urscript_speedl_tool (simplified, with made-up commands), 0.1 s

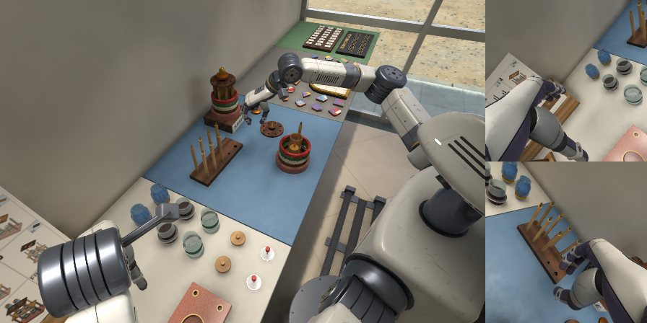R 30 579 727, 1 100 0, -99 1 10, 29, tips 15 25 124, 24 69 125, 6 69 125, -10 41 66, -21 39 59. L -230 462 181, 0 100 0, 68 0 -73, 96, tips 15 12 123, 21 -106 124, 4 -106 125, -13 -107 122, -28 -104 102. Base. Camera 792, -2 74 67, 100 3 0

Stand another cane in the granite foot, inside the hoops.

right: speedl(in_tool([0.037, 0.214, 0.012, 0.00, -0.01, -0.43]), a=5)
right: rq_move(178)
right: set_thumb([0.000, 0.000, 0.000])
right: set_index([0.000, 0.000, 0.000])
right: set_middle([0.000, 0.000, 0.000])
right: set_ring([0.000, 0.000, 0.000])
right: set_little([0.000, 0.000, 0.000])
left: speedl(in_tool([0.000, 0.000, 0.000, 0.00, 0.00, 0.00]), a=5)
left: rq_move(0)
left: set_thumb([0.000, 0.000, 0.000])
left: set_index([0.000, 0.000, 0.000])
left: set_middle([0.000, 0.000, 0.000])
left: set_ring([0.000, 0.000, 0.000])
left: set_little([0.000, 0.000, 0.000])
set_base([0.000, 0.000, 0.00])
